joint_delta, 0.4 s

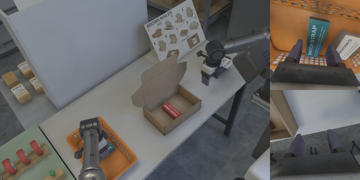R joints 122 43 -119 107 111 -79 56, 499 -220 921, 0 0 -100, 0 -100 0, 62. L joints 103 53 -111 81 99 -81 118, 588 400 831, 0 0 -100, 100 3 0, 62. Torso joints 147. Base. Camera 16 497 1743, 60 -34 -72, -60 -79 -12

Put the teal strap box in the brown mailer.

L468500499500485530502500
